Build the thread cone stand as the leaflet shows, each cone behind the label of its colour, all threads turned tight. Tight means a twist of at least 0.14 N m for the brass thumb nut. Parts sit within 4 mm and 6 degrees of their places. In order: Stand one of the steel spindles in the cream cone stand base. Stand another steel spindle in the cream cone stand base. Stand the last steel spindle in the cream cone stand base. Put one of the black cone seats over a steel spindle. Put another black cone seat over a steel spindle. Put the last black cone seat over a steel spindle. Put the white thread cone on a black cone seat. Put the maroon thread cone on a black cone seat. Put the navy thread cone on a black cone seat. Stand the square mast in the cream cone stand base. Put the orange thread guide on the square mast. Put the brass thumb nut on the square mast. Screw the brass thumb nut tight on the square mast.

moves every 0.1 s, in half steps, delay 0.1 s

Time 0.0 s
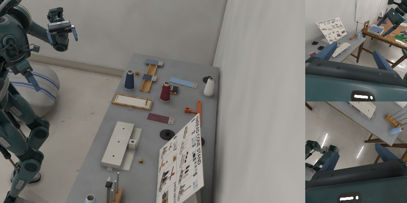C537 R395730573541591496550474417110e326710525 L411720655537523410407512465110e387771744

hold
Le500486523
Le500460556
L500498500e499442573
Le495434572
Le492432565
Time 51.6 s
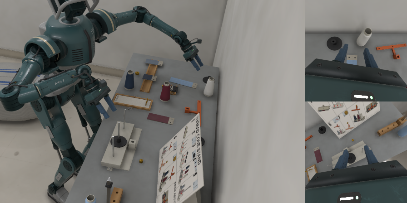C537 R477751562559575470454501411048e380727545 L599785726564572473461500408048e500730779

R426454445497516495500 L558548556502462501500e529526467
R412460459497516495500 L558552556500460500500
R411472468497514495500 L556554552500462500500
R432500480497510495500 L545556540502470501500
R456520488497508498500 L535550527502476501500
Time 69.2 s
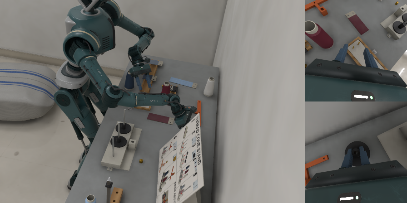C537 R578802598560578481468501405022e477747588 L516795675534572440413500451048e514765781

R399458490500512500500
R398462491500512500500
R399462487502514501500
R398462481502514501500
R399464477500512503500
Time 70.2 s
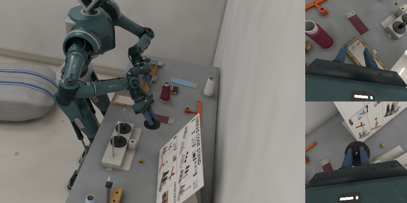C537 R524780586554578468447501415022e431729570 L516795675534572440413500451048e514765781

R412462444500512500500
R414460438500512500500e395452527
R415462436502514501500
R416468435502514501500
R416474432500512500500
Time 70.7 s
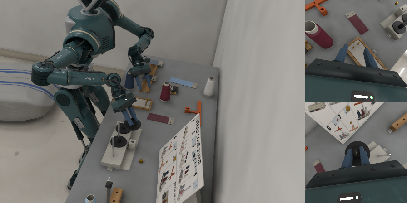C537 R501769571549578462437502422022e404715576 L516795675534572440413500451048e514765781

R416484432500514500500e425468551
R427504441499512502500e445480541
R451526459499508502500e469490524
R473532476500506500500e488498509
R490518490
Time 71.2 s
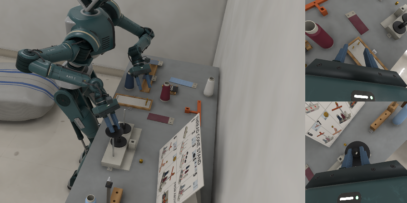C537 R483770556545578457430501429022e387708587 L516795675534572440413500451048e514765781

hold
R499502502
hold
R500500500
hold
R501502498
R501508498
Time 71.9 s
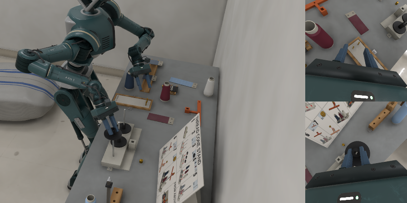C537 R483772555545578456429501429022e386708587 L516795675534572440413500451048e514765781

R503514500
R502514501
R500514500
R500514500
R500512500
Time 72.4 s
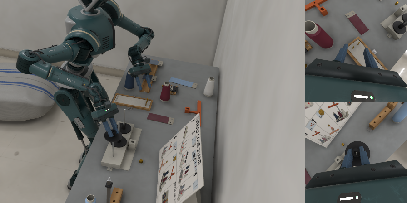C537 R483775555545578456429501430022e387708586 L516795675534572440413500451048e514765781

hold
R500502500
hold
hold
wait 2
R500522500
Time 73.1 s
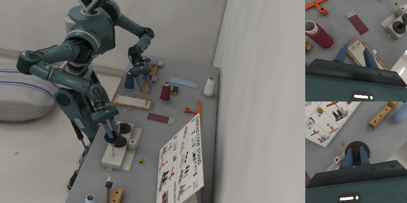C537 R483776555545578456429501429022e388709585 L516795675534572440413500451048e514765781

R502546501
R503570502e522524482
R503588505e528534477
R505594507
R503588505
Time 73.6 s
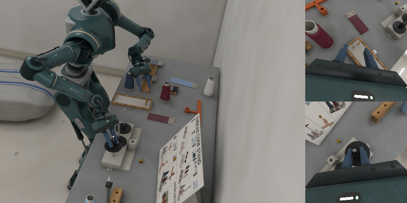C537 R484793556545578456429502430022e392713582 L516795675534572440413500451048e514765781

R502568504
R500546503
R500524503
R500508500
hold
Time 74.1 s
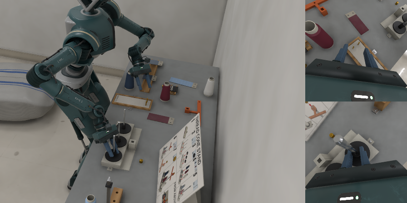C537 R484807556545578456429502430022e400718577 L516795675534572440413500451048e514765781

R500500500
hold
hold
R500500500500500500526 L521478506500496500518
L543454513500492500500
L564444522502488501500
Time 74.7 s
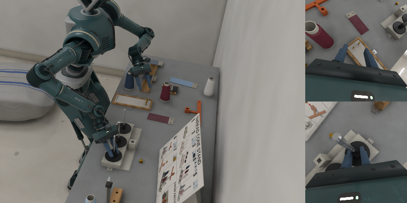C537 R484807556545578456429502430028e400718577 L518793676535572440413500450054e515764781

R499498502 L577448528502484501500
R490482510 L591458530502482501500
R478462521 L597468532502480501500e510464520
R467438533e443474534 L598480534500480500500e505470519
R464422536e436464544 L600488535500480500500
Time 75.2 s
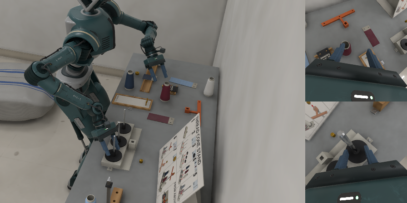C537 R482803559545578456429502430048e397716579 L539781683542574447422500438066e518754786

R480406525500498500500e446458544 L601494536502480501500
R499400512500496500500e463456537 L601494536502480501500
R515396510500494500500e479460527 L603494537502480501500
R530400513498492499500e493470515 L600494535502478501500
R547408521498488499500e508482499 L600494535501478498500
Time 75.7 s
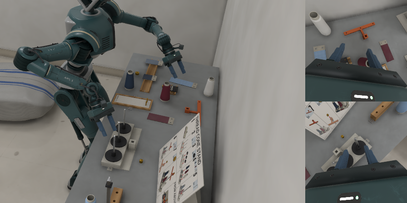C537 R478778565546578457431501428048e384706589 L567779693550575456435500424066e519749788

R561418530498484499500e522500482 L599496536500478500500
R576432536500482497500e541516464 L600494535502476501500
R586448542498480496500 L600496535502476501500
R593464547498478496500 L598504534502476501500
R593470553498476496500 L595512531502478501500
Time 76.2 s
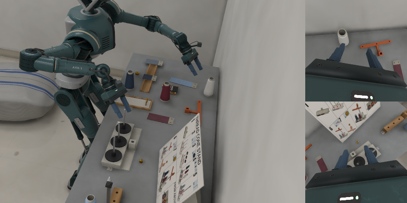C537 R495757574553576463442501418048e393706583 L594777702558576469452500412066e523746782

R589472562498476496500 L574524519500482500500
R584472568498476496500 L548528510500488500500
R576472575498474496500 L525520504501494498500
R568472581498474496500 L509508502
R562472589498476496500
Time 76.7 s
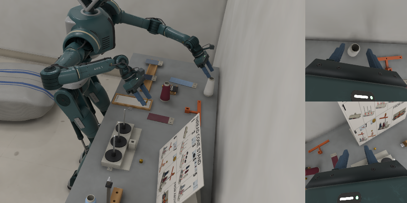C537 R518749591562574475463501407048e417719571 L611782707561576478465500406066e525745773

R554472593498476496500
R549474597500476497500e603534504
R544476600501476496500e603526514
R540482602499476494500
R538494598499478494500
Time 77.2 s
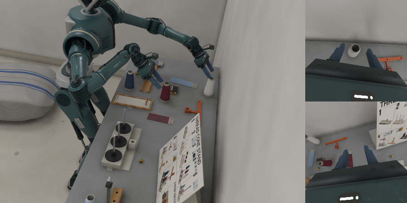C537 R533742616569572490485501401048e446730572 L612782707561576478465501406066e525745773

R529510576500482497500
R519526550501486498500
R509520525501492498500
hold
R500500503
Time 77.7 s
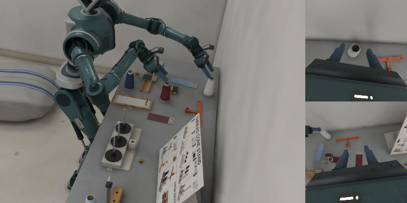C537 R539745634571570500500501400048e461735576 L611782707561576478465501406066e525745773

hold
hold
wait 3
R498500499
hold
hold
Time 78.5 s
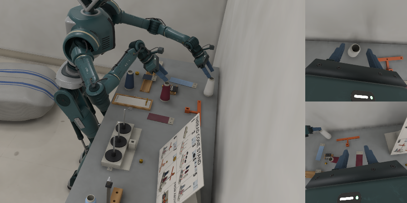C537 R539745634572570500500501400048e461735576 L611782707561576478465501406066e525745773

hold
L505520497
L512538494
L516550492
L516550495
L512544494
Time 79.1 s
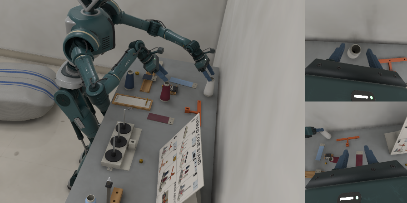C537 R539745634572570500500501400048e461735576 L614789706561576478465501406066e525747770

L511532496
L505518497
L502508501
R500500500
L500500500
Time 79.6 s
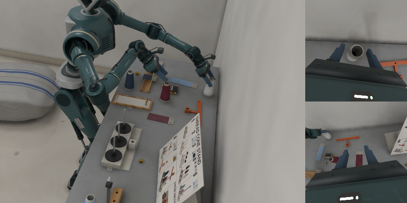C537 R539745634572570500500501400048e461735576 L616797706561576478465501406066e525750765

hold
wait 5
L500500497500498500460
L501500498500498500460
L500500500500500500460
L500500500500500500460
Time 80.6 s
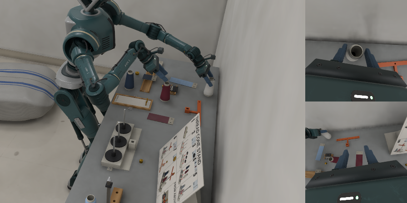C537 R539745634572570500500501400048e461735576 L616797705561576479466501406049e525750765

R500500500 L500500500500500500460
L500500500500500500490
L496488502500500500490
L490468503500500500490
L480444502
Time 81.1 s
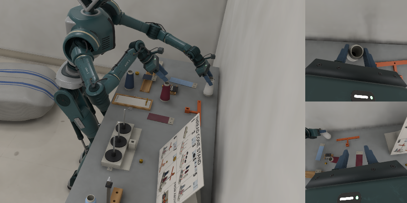C537 R539745634572570500500501400048e461735576 L615795705561576478466501406043e525749766

L468426505
L461420508
L459422506
L465438506
L476456504
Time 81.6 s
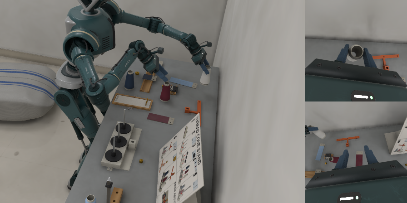C537 R539745634572570500500501400048e461735576 L606776707562576478466501406042e525744776

L488476503
L496488499
hold
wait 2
B500499500
B499497500
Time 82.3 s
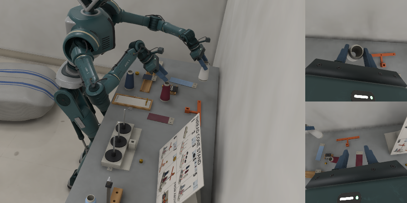C537 R539745634572570500500501400048e461735576 L604771707561576479466501406043e525742778

B499495500
B498492500
B497489500
B496487500
B496484500
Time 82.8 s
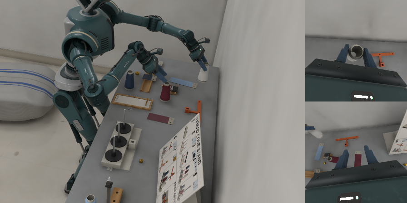C537 R538745631572570500500501400048e459735573 L603772705561576478466501406043e524742775

B496481500
B495479500
B494477500
B493475500
B493473500
